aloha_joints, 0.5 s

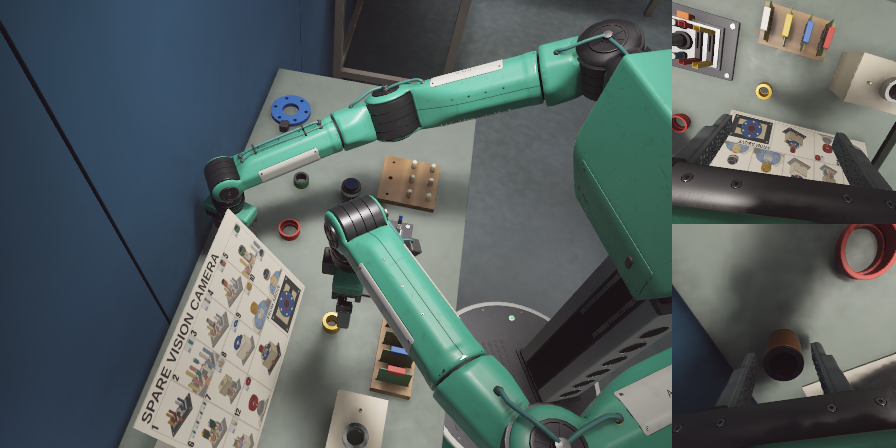R joints 62 19 -57 32 57 -79 -41, 777 -321 44, 0 1 -100, -77 64 0, 58. L joints 91 15 -95 89 -89 85 -126, 589 -15 277, 1 0 -100, 34 94 1, 110. Torso joints 802. Base. Camera 724 383 1115, -14 -54 -83, -98 21 3
[1.592, 0.262, -1.659, 1.559, -1.562, 1.488, -2.193, 1.00, 1.075, 0.327, -0.997, 0.566, 0.999, -1.370, -0.721, 0.53, 0.802, 0.000, 0.000, 0.000]

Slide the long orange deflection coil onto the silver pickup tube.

[1.592, 0.262, -1.659, 1.559, -1.562, 1.488, -2.193, 1.00, 1.067, 0.349, -0.994, 0.620, 0.998, -1.392, -0.697, 0.26, 0.802, 0.000, 0.000, 0.000]
